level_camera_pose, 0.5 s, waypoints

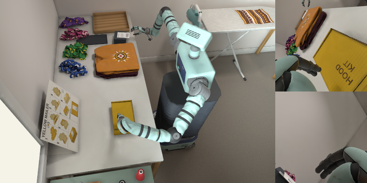R 10 1261 1591, -87 50 0, -50 -87 0, 31, tips 13 17 104, 18 61 105, 3 61 106. L -63 1231 634, -21 98 0, 14 3 -99, 81, tips 13 11 103, 17 -88 104, 4 -90 105. Base. Camera 1368, 3 81 59, 100 -4 0
R502815648413550500450413500031t500500500i500500500m500500500 L484808408479598500514503401081t500500500i500500500m500500500 B500500500

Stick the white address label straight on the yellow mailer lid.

R494822646413550501450413501031t500501500 L484808409479598500514503401080i500499500
